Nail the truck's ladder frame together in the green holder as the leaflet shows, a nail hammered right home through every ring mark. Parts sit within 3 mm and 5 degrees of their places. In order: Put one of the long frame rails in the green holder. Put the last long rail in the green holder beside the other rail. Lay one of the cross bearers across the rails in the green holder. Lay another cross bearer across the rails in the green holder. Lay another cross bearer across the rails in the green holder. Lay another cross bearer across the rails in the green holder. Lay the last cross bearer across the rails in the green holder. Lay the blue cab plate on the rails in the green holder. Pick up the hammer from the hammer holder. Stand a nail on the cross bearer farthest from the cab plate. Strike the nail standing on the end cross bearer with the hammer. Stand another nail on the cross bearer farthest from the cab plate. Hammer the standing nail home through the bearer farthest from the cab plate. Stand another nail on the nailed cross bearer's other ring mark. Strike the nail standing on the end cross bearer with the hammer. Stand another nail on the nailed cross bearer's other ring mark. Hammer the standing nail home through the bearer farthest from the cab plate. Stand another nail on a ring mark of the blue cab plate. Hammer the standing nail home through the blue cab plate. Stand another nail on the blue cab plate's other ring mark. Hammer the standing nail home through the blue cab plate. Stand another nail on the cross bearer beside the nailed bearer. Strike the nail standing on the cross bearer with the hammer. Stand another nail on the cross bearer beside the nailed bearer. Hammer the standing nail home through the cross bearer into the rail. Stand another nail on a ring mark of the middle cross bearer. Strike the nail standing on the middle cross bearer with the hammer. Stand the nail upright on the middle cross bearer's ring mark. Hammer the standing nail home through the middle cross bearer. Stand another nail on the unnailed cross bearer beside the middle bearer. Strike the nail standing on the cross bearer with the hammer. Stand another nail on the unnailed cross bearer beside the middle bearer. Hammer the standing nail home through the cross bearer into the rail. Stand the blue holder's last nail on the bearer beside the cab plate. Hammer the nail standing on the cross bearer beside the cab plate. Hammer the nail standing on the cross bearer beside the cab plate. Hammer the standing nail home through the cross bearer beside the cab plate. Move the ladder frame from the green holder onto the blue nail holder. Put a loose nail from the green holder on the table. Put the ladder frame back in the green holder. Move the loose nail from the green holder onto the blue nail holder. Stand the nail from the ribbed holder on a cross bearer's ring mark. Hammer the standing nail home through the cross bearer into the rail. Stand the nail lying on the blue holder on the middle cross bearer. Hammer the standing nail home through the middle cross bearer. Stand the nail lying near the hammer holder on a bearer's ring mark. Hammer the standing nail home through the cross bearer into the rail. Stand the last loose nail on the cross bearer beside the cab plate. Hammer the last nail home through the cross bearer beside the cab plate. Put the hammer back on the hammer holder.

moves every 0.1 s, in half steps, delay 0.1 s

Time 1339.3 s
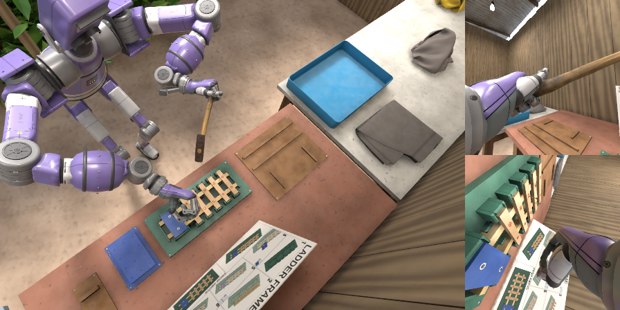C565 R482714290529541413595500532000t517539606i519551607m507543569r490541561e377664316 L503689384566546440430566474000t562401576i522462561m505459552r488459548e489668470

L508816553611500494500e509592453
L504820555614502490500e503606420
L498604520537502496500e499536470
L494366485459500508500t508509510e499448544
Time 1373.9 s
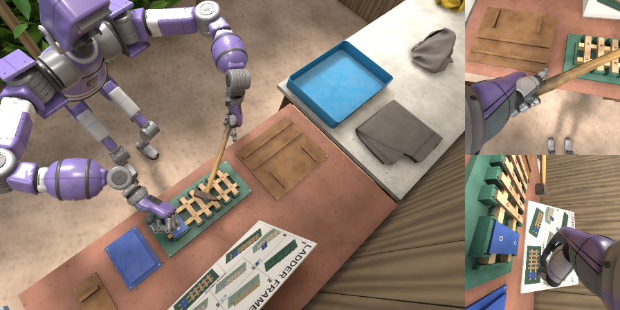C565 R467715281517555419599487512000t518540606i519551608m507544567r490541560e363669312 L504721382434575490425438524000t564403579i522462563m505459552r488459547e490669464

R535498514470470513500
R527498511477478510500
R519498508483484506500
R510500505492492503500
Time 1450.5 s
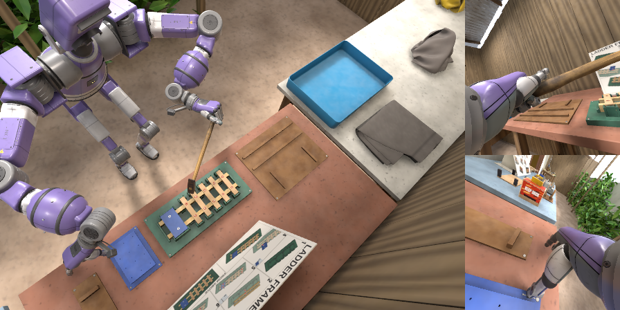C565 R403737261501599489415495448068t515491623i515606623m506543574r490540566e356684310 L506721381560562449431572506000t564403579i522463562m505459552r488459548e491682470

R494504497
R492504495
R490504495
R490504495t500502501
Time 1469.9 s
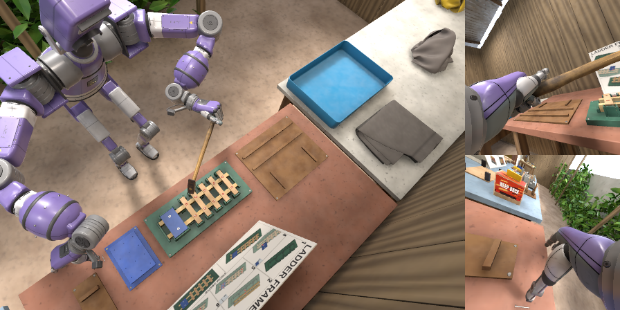C565 R395735259496599488408491461072t515487623i515606623m506543574r490540566e355680310 L506721381560562449431572506000t564403579i522463562m505459552r488459548e491682470

R517502490498474502500e498492500
R513506493500480502500e494498501
R506508497500488500500
R502514498
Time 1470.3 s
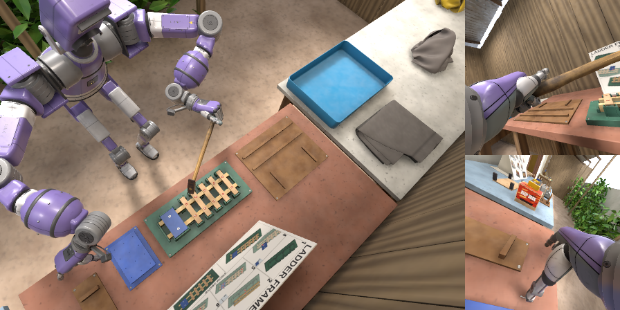C565 R398736257496599486416490447072t515487623i515606623m506543574r490540566e354680310 L506721381560562449431572506000t564403579i522463562m505459552r488459548e491682470

hold
hold
hold
hold
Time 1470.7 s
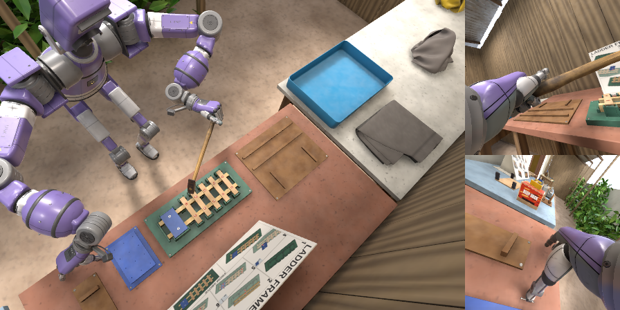C565 R398738257497599486416490447072t515487623i515606623m506543574r490540566e355680310 L506721381560562449431572506000t564403579i522463562m505459552r488459548e491682470

hold
hold
hold
hold
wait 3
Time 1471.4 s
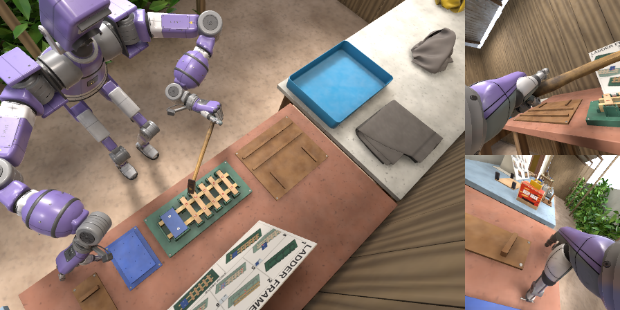C565 R398738257497599486416490447072t515487623i515606623m506543574r490540566e355680310 L506721381560562449431572506000t564403579i522463562m505459552r488459548e491682470

hold
hold
hold
hold
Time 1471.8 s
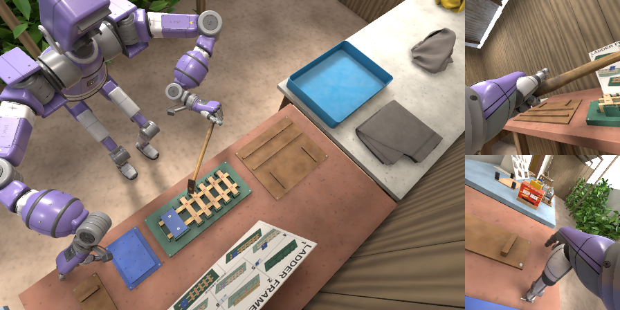C565 R398738257497599486416490447072t515487623i515606623m506543574r490540566e355680310 L506721381560562449431572506000t564403579i522463562m505459552r488459548e491682470

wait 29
R500494500
R500490500
R500492500
R500494500
R506498503
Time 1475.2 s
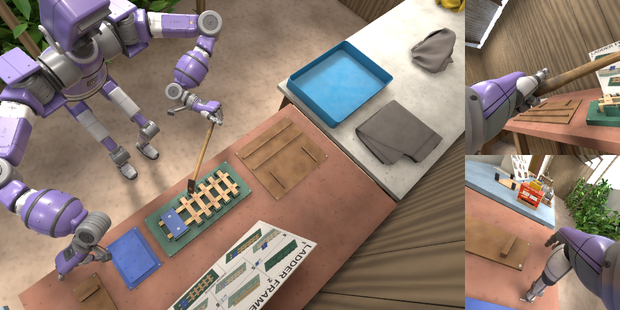C565 R398736257497599486416490447072t515487623i515606623m506543574r490540566e354680310 L506721381560562449431572506000t564403579i522463562m505459552r488459548e491682470

R509500507
R508500505
R504502502
R502504500
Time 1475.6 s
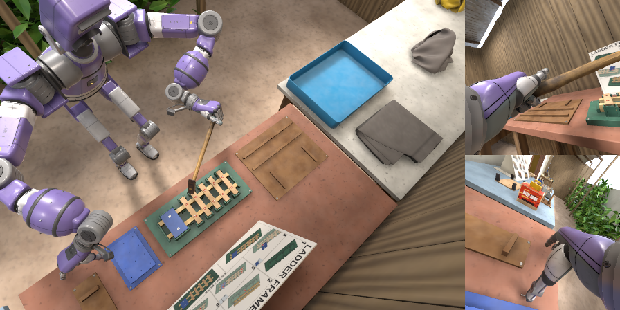C565 R400736258497599486416490447072t515487623i515606623m506543574r490540566e356680310 L506721381560562449431572506000t564403579i522463562m505459552r488459548e491682470

R500506500
R500508500
R500508500
hold
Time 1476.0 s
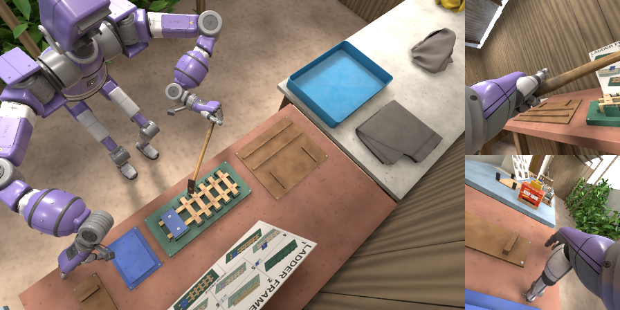C565 R400737258497599486416490447072t515487623i515606623m506543574r490540566e356680310 L506721381560562449431572506000t564403579i522463562m505459552r488459548e491682470

R498504500
R498504500
hold
Rt500502501
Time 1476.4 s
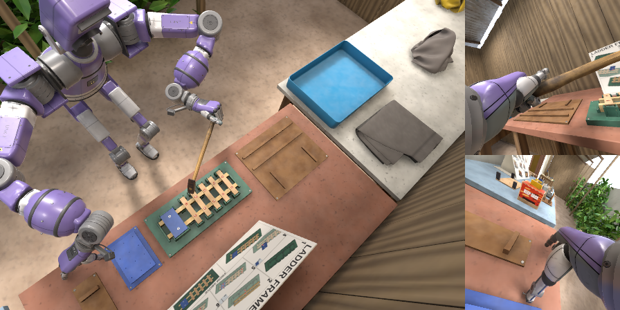C565 R400738258497599486416490447073t515487623i515606623m506543574r490540566e356680310 L506721381560562449431572506000t564403579i522463562m505459552r488459548e491682470

hold
hold
hold
Rt500503501
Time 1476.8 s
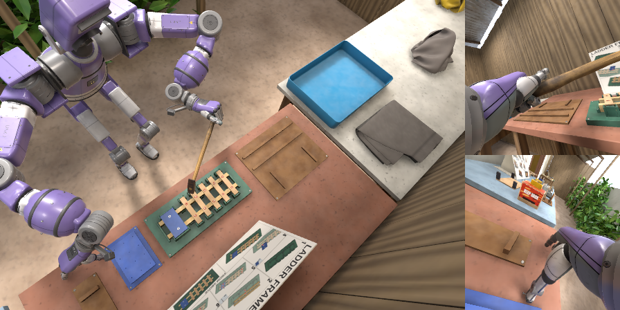C565 R400738258497599486416490447072t515487623i515606623m506543574r490540566e355680310 L506721381560562449431572506000t564403579i522463562m505459552r488459548e491682470

hold
hold
hold
hold
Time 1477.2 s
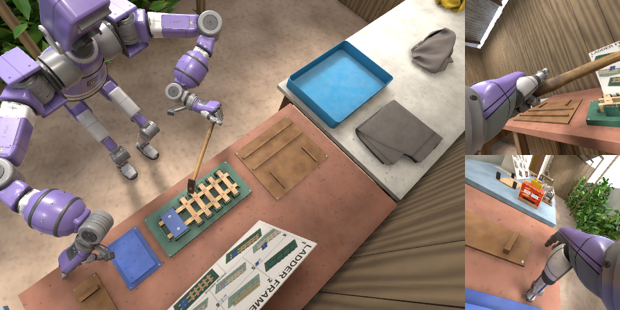C565 R400738258497599487416491447072t515488623i515606623m506543574r490540566e355680310 L506721381560562449431572506000t564403579i522463562m505459552r488459548e491682470

R496504500t501502501
R494502497
R492502495
R492502495
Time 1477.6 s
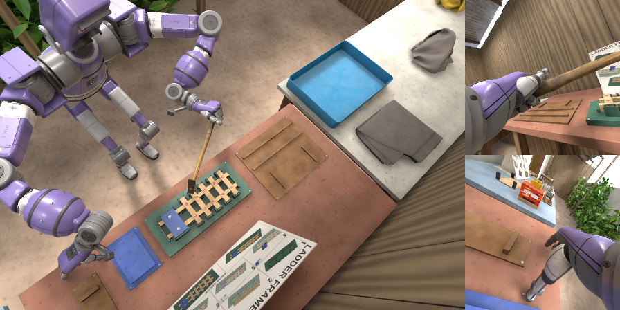C565 R399738258497599487416491447072t516488623i515606623m506543574r490540566e355680310 L506721381560562449431572506000t564403579i522463562m505459552r488459548e491682470

R490502499500504502500
R490500501498510502500
R488500501498514502500
R490502501500514500500t499500500
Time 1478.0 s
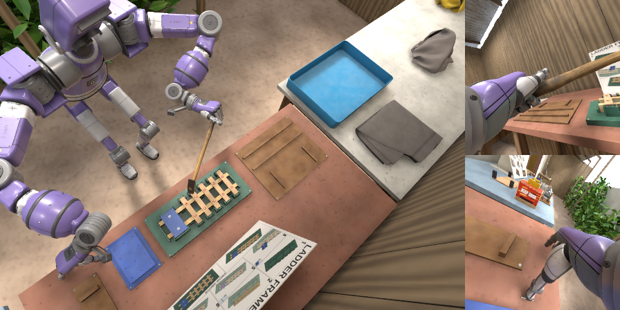C565 R397738257496599486413490451070t516489623i515606623m506543574r490540566e355681310 L506721381560562449431572506000t564403579i522463562m505459552r488459548e491682470

R490502503500514500500
R490502503500512500500
R488500503500512500500
R488500503500512502500
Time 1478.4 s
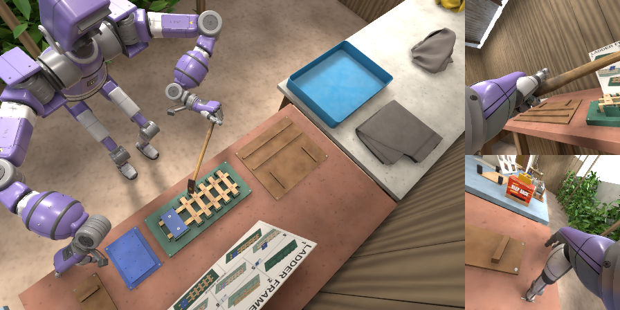C565 R395738258495599487409490460072t515488623i515606623m506543574r490540566e355681310 L506721381560562449431572506000t564403579i522463562m505459552r488459548e491682470

R490502503500512502500
R489502505500514500500
R487502505500514500500
R488502503500514500500
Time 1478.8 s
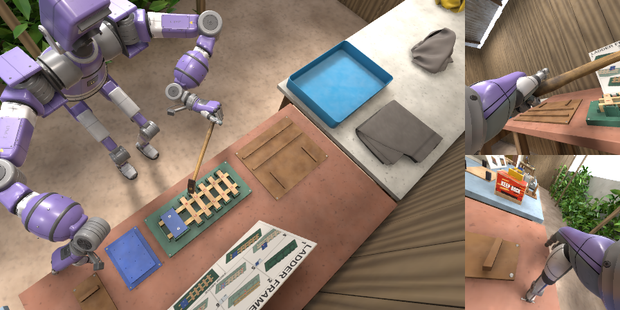C565 R392738259494599487405490469072t515487623i515606623m506543574r490540566e356682310 L506721381560562449431572506000t564403579i522463562m505459552r488459548e491682470

R489502505500512500500
R489500505500512502500
R489500505500512502500
R491502505500514500500
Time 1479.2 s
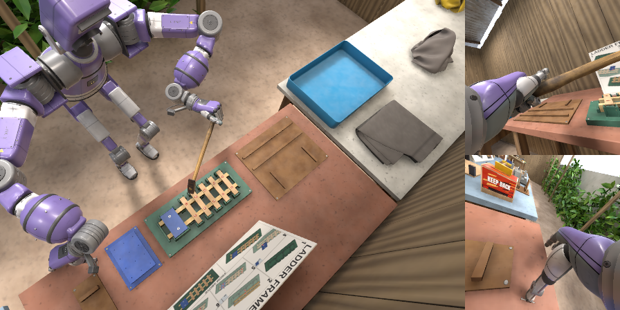C565 R390738259492599488403490478072t515487623i515606623m506543574r490540566e356682310 L506721381560562449431572506000t564403579i522463562m505459552r488459548e491682470

R489502505500514500500t499503501
R489502505500512502500
R489502505500512502500t500503501
R491502507500512500500
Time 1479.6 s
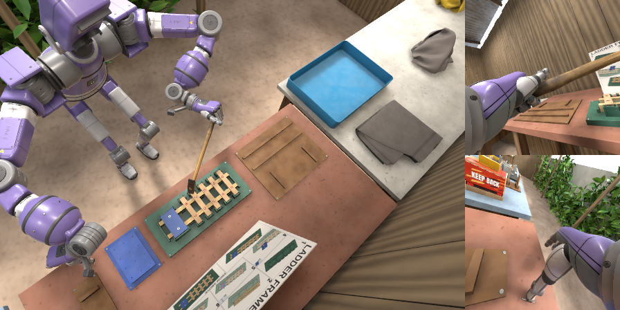C565 R388738261491599488401490488072t515487623i515606623m506543574r490540566e356683310 L506721381560562449431572506000t564403579i522463562m505459552r488459548e491682470

R494502503500508500500
hold
hold
hold
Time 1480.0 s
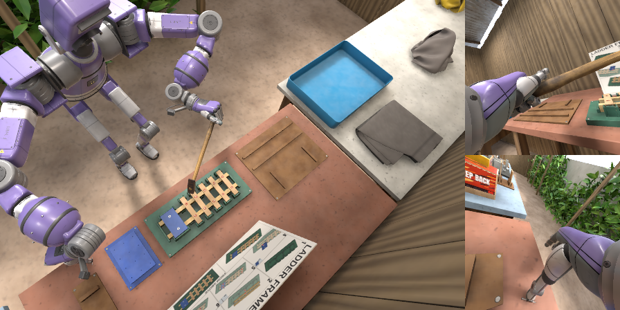C565 R387738261491599489401490493072t515487623i515606623m506543574r490540566e356683310 L506721381560562449431572506000t564403579i522463562m505459552r488459548e491682470

Re506492499
Rt501503501
hold
hold
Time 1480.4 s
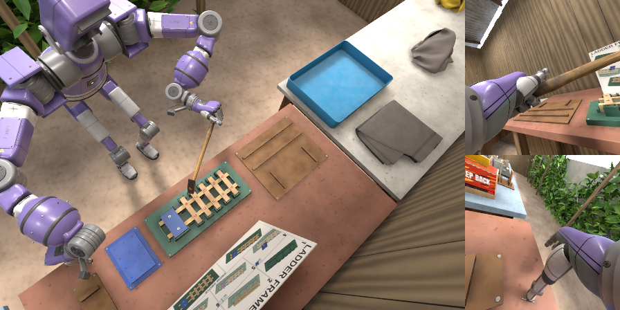C565 R387738261491599489401490493072t515488623i515606623m506543574r490540566e356682310 L506721381560562449431572506000t564403579i522463562m505459552r488459548e491682470

hold
Rt501503501
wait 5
Rt502503501
hold
hold
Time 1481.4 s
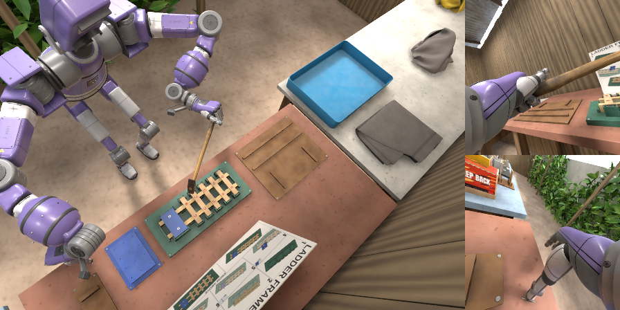C565 R387738261491599489401490493072t515488623i515606623m506543574r490540566e356682310 L506721381560562449431572506000t564403579i522463562m505459552r488459548e491682470

hold
hold
hold
hold
hold
hold
Rt502503501
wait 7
R500496500
R500492500
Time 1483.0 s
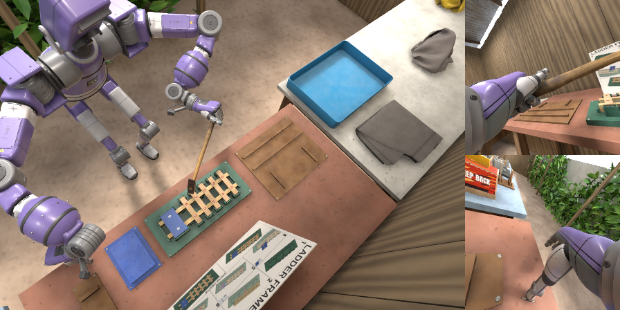C565 R387738261491599489401490493071t515488623i515606623m506543574r490540566e356682310 L506721381560562449431572506000t564403579i522463562m505459552r488459548e491682470

R500486500e502486500
R500484500500498500500t499506501i500490502e500482500
R504486500500486500500t498511501i500485502e488488501
R506494501502472500500t499512499i500483495e476490501
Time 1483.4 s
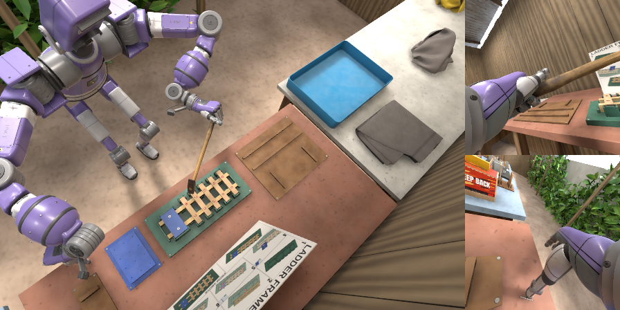C565 R387735261491599489401490491063t516494625i515600625m506543574r490540566e355679310 L506721381560562449431572506000t564403579i522463562m505459552r488459548e491682470

R508496499502458498500t499510495i500487490
R510494499500450498500t500509490i501488483
R512494499500446498500t500512484i501489488
R512496499502446496500t501510486i502489493
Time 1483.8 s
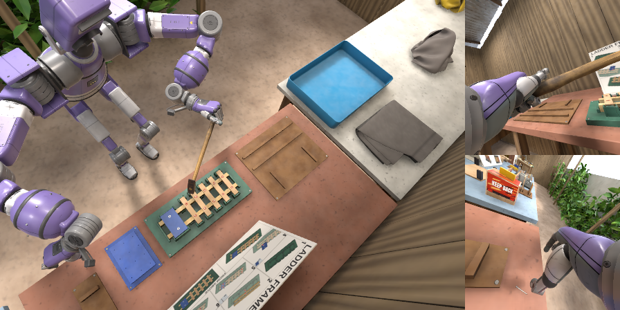C565 R389734261496599487409491460038t515509618i516580611m506543574r490540566e347678310 L506721381560562449431572506000t564403579i522463562m505459552r488459548e491682470

R512494497502444496500t501512491i501490498
R512494497502444496500t501510497i501489500e451492507
R512496499500446498500t501511499i501489500
R512496499500446498500t501509500i501495500
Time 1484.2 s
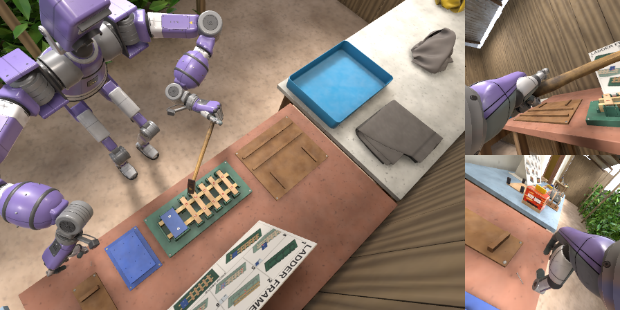C565 R392733261503599489433494426017t517523607i517566608m506543574r490540566e337677311 L506721381560562449431572506000t564403579i522463562m505459552r488459548e491682470

R510496499502444496500i501496500
R510498497502444496500t500506500i500498500
R510498497502446498500t499496499i500496499
R510500499502444498500t500503497i501491496m500500498r500500498
